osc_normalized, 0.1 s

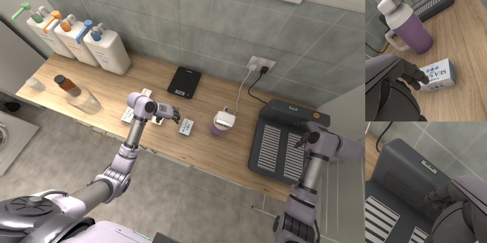R 592 -425 140, 0 0 -100, 100 0 0, 96, tips 15 -12 123, 26 105 124, 5 106 125, -16 106 122, -40 102 103. L 453 198 82, 1 -1 -100, -40 92 -1, 88, tips 15 5 124, 25 -98 126, 5 -98 125, -15 -99 122, -38 -96 106. Base. Camera 212 20 817, 34 13 -93, 36 -93 0

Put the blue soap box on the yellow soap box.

[0.000, 0.000, 0.000, 0.000, 0.000, 0.000, -1.00, 0.000, 0.000, 0.000, 0.000, 0.000, 0.000, 0.000, 0.000, 0.000, 0.000, 0.000, 0.000, 0.000, 0.000, 0.000, 0.021, -0.081, 0.000, -0.001, -0.002, -0.079, -0.83, 0.000, 0.000, 0.000, 0.000, 0.000, 0.000, 0.000, 0.000, 0.000, 0.000, 0.000, 0.000, 0.000, 0.000, 0.000, 0.000, 0.000, 0.000]
